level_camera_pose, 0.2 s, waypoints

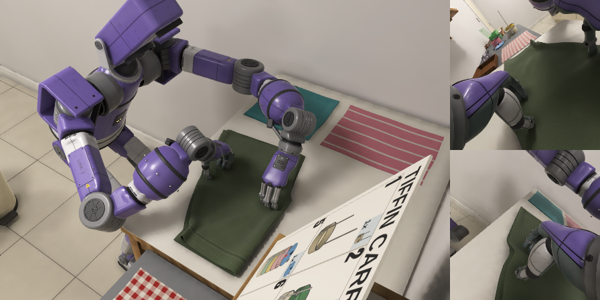R -57 906 889, 0 100 0, 53 0 85, 47, tips 15 16 124, 21 78 125, 4 79 125, -12 80 122. L 106 906 787, 0 100 0, 53 0 85, 46, tips 15 -17 124, 21 -77 125, 4 -79 125, -12 -79 122. Base. Camera 1744, -2 68 73, 100 3 0
R486727472500600500553500585047t500500500i500500500m500500500r500500500 L527727447500600500553500585046t500500500i500500500m500500500r500500500 B500500500

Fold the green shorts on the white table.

R486727472500600500553500585048t500501500i500499500m500499500r500496500 L527727447500600500553500585050i501498501m500501500r500503500 B499500500
